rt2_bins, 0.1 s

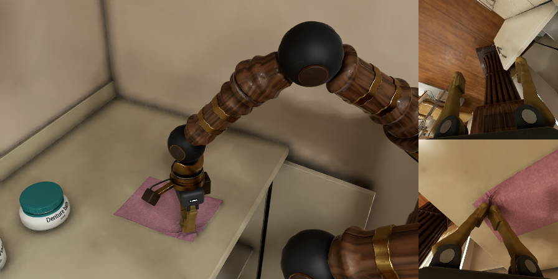R 457 -402 924, 0 1 -100, -1 -100 -1, 1. L 430 -4 1034, 0 0 -100, 0 -100 0, 100. Camera 649 262 1631, -27 -77 -58, -95 32 2

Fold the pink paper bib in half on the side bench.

0 125 120 129 129 128 117 255 128 128 128 128 128 128 0
